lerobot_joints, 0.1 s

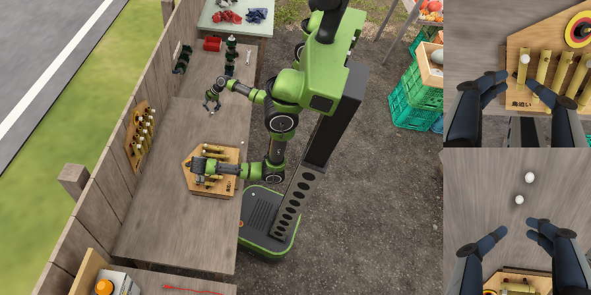R joints 9 10 80 30 -61 130, 580 -251 889, -1 1 -100, -84 -54 0, 30, tips 0 -25 145, 12 23 147, -12 23 146. L joints 21 -12 108 40 -97 90, 383 262 912, 0 0 -100, 28 -96 0, 30, tips 0 24 146, 12 -23 146, -12 -23 146. Torso joints 773. Base. Camera -8 969 2225, 23 -57 -79, -90 -43 4
{"right_j1.pos": 9.1, "right_j2.pos": 10.1, "right_j3.pos": 79.5, "right_j4.pos": 29.7, "right_j5.pos": -61.4, "right_j6.pos": 130.3, "right_grip.pos": 24, "right_thumb_x.pos": 0.0, "right_thumb_y.pos": -24.6, "right_thumb_z.pos": 145.4, "right_index_x.pos": 11.5, "right_index_y.pos": 23.0, "right_index_z.pos": 147.0, "right_middle_x.pos": -11.5, "right_middle_y.pos": 22.7, "right_middle_z.pos": 146.2, "left_j1.pos": 21.1, "left_j2.pos": -12.2, "left_j3.pos": 107.6, "left_j4.pos": 40.1, "left_j5.pos": -97.2, "left_j6.pos": 89.7, "left_grip.pos": 24, "left_thumb_x.pos": 0.0, "left_thumb_y.pos": 24.2, "left_thumb_z.pos": 145.5, "left_index_x.pos": 11.5, "left_index_y.pos": -23.1, "left_index_z.pos": 146.5, "left_middle_x.pos": -11.5, "left_middle_y.pos": -23.0, "left_middle_z.pos": 146.5, "t1.pos": 773.4, "forward.pos": 0.0, "left.pos": 0.0, "turn_left.pos": 0.0}

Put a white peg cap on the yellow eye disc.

{"right_j1.pos": 11.9, "right_j2.pos": 12.6, "right_j3.pos": 71.1, "right_j4.pos": 28.9, "right_j5.pos": -54.0, "right_j6.pos": 130.6, "right_grip.pos": 24, "right_thumb_x.pos": 0.0, "right_thumb_y.pos": -24.5, "right_thumb_z.pos": 145.4, "right_index_x.pos": 11.5, "right_index_y.pos": 23.1, "right_index_z.pos": 147.1, "right_middle_x.pos": -11.5, "right_middle_y.pos": 23.4, "right_middle_z.pos": 146.0, "left_j1.pos": 21.2, "left_j2.pos": -12.2, "left_j3.pos": 107.6, "left_j4.pos": 40.1, "left_j5.pos": -97.2, "left_j6.pos": 89.7, "left_grip.pos": 24, "left_thumb_x.pos": 0.0, "left_thumb_y.pos": 24.1, "left_thumb_z.pos": 145.5, "left_index_x.pos": 11.5, "left_index_y.pos": -23.2, "left_index_z.pos": 146.4, "left_middle_x.pos": -11.5, "left_middle_y.pos": -23.3, "left_middle_z.pos": 146.6, "t1.pos": 773.4, "forward.pos": -0.1, "left.pos": 0.0, "turn_left.pos": 0.0}
